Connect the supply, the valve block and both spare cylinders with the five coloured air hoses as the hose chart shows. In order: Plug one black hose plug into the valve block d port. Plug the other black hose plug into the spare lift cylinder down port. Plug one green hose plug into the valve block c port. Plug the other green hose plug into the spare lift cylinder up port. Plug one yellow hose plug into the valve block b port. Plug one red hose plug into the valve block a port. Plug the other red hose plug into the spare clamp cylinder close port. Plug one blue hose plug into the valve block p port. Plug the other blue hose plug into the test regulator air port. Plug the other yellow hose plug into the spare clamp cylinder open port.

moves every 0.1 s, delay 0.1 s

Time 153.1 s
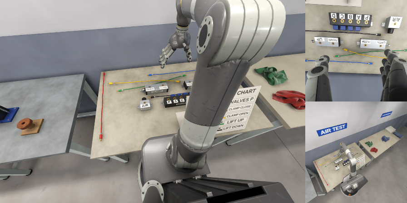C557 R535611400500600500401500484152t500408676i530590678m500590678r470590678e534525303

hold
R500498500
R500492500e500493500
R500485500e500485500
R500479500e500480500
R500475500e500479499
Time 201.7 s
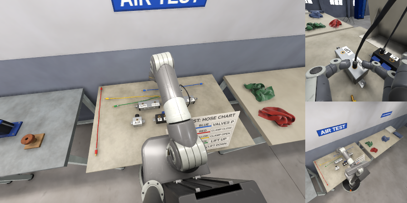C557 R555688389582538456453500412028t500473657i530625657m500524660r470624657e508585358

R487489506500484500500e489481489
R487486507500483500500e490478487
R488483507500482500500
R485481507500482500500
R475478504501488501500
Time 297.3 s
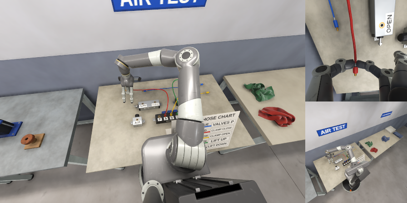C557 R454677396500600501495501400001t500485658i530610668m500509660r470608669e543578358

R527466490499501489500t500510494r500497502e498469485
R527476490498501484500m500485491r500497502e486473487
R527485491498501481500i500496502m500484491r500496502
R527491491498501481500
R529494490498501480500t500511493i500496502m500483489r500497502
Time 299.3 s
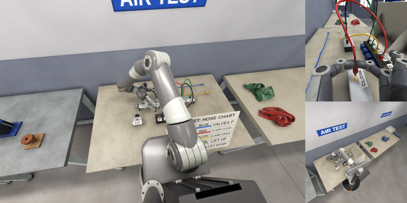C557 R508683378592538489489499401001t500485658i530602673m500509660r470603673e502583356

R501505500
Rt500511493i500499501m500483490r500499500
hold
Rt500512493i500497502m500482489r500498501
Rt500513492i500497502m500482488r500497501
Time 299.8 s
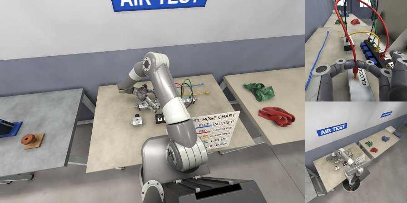C557 R508685378592538489489500401001t500485658i530602673m500509660r470602673e502584356

hold
Ri500497501m500480487r500496502
R500500500
R500503500501500499500t500514492i500497501r500497502
R500507500
R500508500i500498501r500498501
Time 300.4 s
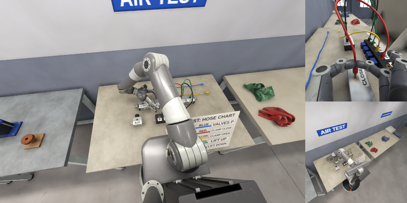C557 R508686378592537490489501401000t500485658i530597675m500509660r470596676e501585356

R499506500
R499504500
R498503500
R498502500
R498502500
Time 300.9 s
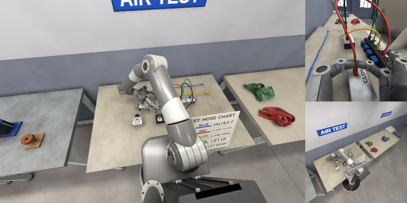C557 R508688378592537490489500401000t500485659i530596676m500509660r470595676e500587357

R498502500t500512493m500482489
R496502500t500509494i500503499m500486492r500503498
R493502500t500507496i500506497m500489494r500506497
R491502500t500505497i500509495m500493496r500510495
R490502500t500505497i500511494m500494497r500512493
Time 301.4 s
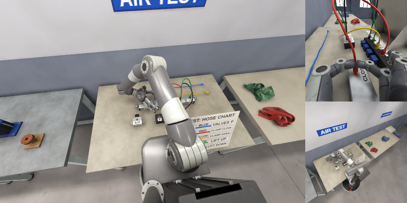C557 R506688379592537489488501401001t500484659i530601673m500509661r470601673e498588356

R489502500i500511493r500511493e497505500
Ri500509495m500493496r500509494e499504501
hold
Rt500507496i500502499m500491495r500502499
hold
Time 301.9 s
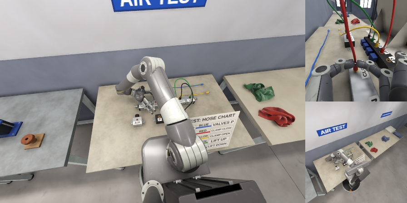C557 R503689379592537490489501401003t500484660i530613666m500510661r470613666e497589356

R498501499t500508495m500489494r500498501
Rt500509495i500498501r500497502
Rm500488493r500497502
R499501499t500510494i500497502m500487492r500498502
R500501497m500486492
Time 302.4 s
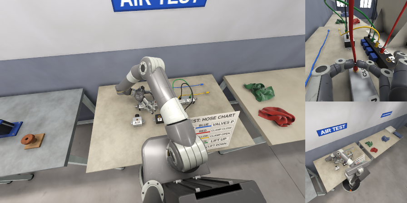C557 R503689379593537490489501401003t500484660i530611668m500510661r470610668e497589356

R501502496i500498501m500486491
R500504496t500511493m500485491r500499501
R498506497t500512493i500499501r500498501
R497506498i500499501m500484490
R496506498
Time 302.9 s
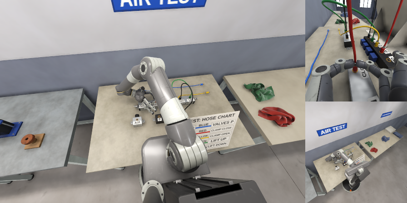C557 R504690379593537490488502401002t500484660i530609669m500509661r470607670e497590357

R496508498t500513492i500498501m500483489r500498501
R497509498
R498508498t500514491i500498501m500481488r500498501
R498509498i500497501r500498501
R498510498t500515491i500497502m500480487r500497502
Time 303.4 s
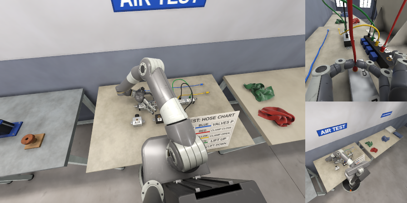C557 R503691379593537490488503401002t500484660i530605671m500509661r470605671e496591357

hold
Rt500516490i500497501m500479486r500497502
R497510498
Ri500497501m500477485r500497501
Rt500517489i500498501m500477484r500497501
hold
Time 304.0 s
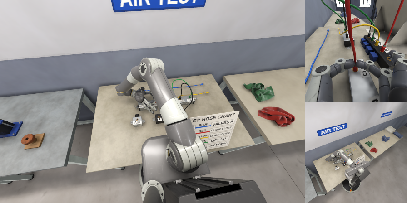C557 R503691379592537490488503401002t500484660i530601673m500509661r470601673e496591357

R497507498t500518489i500498502m500476483r500498501
R497502499t500518488i500497502m500475482r500498501
R497499499
R497498499t500519487i500497501m500474481r500497501
R497497499
